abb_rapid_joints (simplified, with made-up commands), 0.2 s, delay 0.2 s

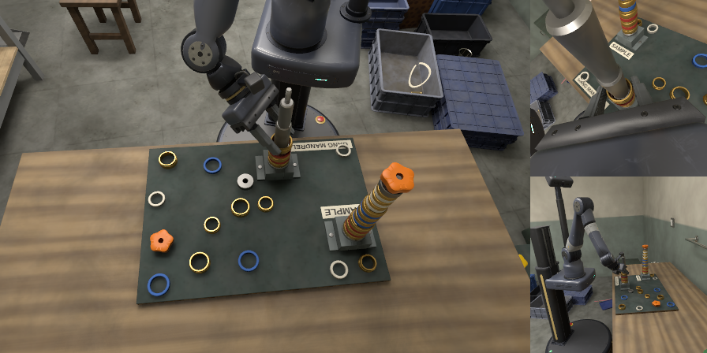R joints 24 37 111 -117 -58 -142, 437 16 128, 27 71 -65, 94 -34 1, 47. Torso joints 510. Base. Camera 820 31 674, -47 -5 -88, -18 98 4
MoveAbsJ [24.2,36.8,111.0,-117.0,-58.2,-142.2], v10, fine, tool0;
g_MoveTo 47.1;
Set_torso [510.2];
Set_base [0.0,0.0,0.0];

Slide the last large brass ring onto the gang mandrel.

MoveAbsJ [24.1,38.7,110.9,-116.0,-57.4,-144.1], v40, fine, tool0;
g_MoveTo 60.1;
Set_base [0.1,-0.1,0.0];
